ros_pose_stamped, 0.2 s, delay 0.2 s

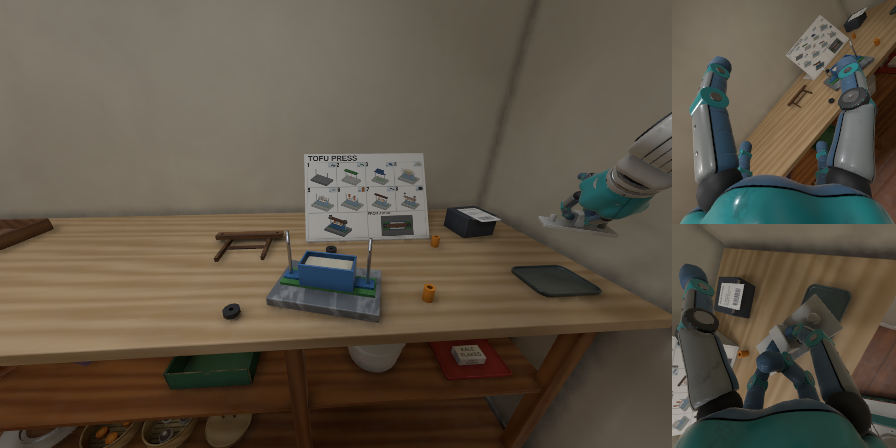R 254 -685 192, 37 -61 -70, -37 60 -72, 59, tips 0 -89 114, 11 0 125, 0 -17 79, -11 0 125. L 342 318 390, 59 -80 -7, -80 -59 5, 126, tips 0 73 123, 73 0 123, 0 -73 123, -73 0 123. Base. Head -31 24. Camera 154 -49 362, 78 -47 -41, -52 -85 0
right_pose: {position: {x: 0.2541, y: -0.6852, z: 0.1919}, orientation: {x: -0.249, y: 0.887, z: -0.374, w: 0.102}}
right_gripper: {position: 0.0588}
right_thumb: {thumb_x: 0.0000, thumb_y: -0.0894, thumb_z: 0.1139}
right_index: {index_x: 0.0113, index_y: 0.0000, index_z: 0.1250}
right_middle: {middle_x: 0.0000, middle_y: -0.0172, middle_z: 0.0793}
right_ring: {ring_x: -0.0114, ring_y: 0.0000, ring_z: 0.1251}
left_pose: {position: {x: 0.3423, y: 0.3179, z: 0.3898}, orientation: {x: 0.661, y: -0.315, z: 0.600, w: 0.322}}
left_gripper: {position: 0.1261}
left_thumb: {thumb_x: 0.0000, thumb_y: 0.0727, thumb_z: 0.1231}
left_index: {index_x: 0.0728, index_y: 0.0000, index_z: 0.1231}
left_middle: {middle_x: 0.0000, middle_y: -0.0728, middle_z: 0.1231}
left_ring: {ring_x: -0.0728, ring_y: 0.0000, ring_z: 0.1231}
base: {forward: 0.0000, left: 0.0000, turn_left: 0.000}
head: {pan: -0.547, tilt: 0.422}

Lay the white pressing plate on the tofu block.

right_pose: {position: {x: 0.3101, y: -0.6079, z: 0.2197}, orientation: {x: -0.325, y: 0.862, z: -0.364, w: 0.133}}
right_gripper: {position: 0.0586}
right_thumb: {thumb_x: 0.0000, thumb_y: -0.0886, thumb_z: 0.1138}
right_index: {index_x: -0.0011, index_y: 0.0000, index_z: 0.1191}
right_middle: {middle_x: 0.0000, middle_y: -0.0171, middle_z: 0.0799}
right_ring: {ring_x: 0.0010, ring_y: 0.0000, ring_z: 0.1191}
left_pose: {position: {x: 0.3431, y: 0.3187, z: 0.3893}, orientation: {x: 0.661, y: -0.314, z: 0.600, w: 0.323}}
base: {forward: 0.0001, left: 0.0000, turn_left: 0.000}
